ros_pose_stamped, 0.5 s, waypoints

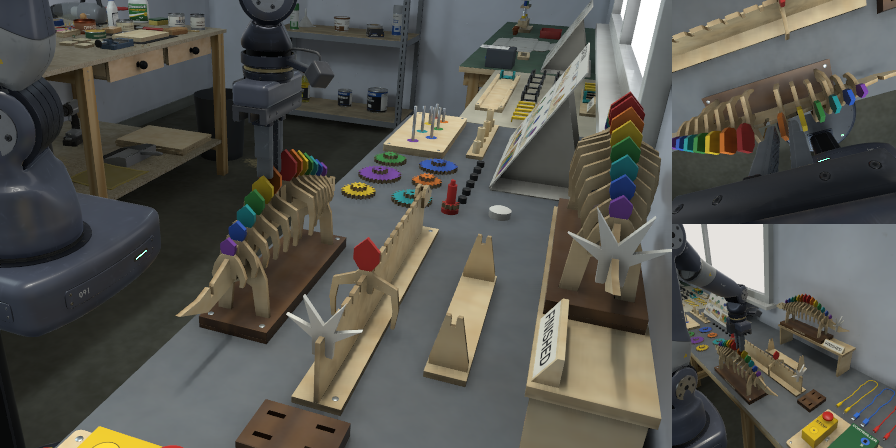R 360 141 198, 0 0 -100, 0 -100 0, 15. Base. Camera 721 -600 491, -30 86 -42, 94 35 4
pose: {position: {x: 0.3600, y: 0.1407, z: 0.1984}, orientation: {x: 1.000, y: 0.002, z: 0.000, w: 0.002}}
gripper: {position: 0.0147}
base: {forward: 0.0000, left: 0.0000, turn_left: 0.000}

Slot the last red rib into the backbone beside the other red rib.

pose: {position: {x: 0.3886, y: 0.1334, z: 0.2486}, orientation: {x: 1.000, y: 0.002, z: 0.000, w: 0.002}}
base: {forward: 0.0001, left: 0.0001, turn_left: 0.000}
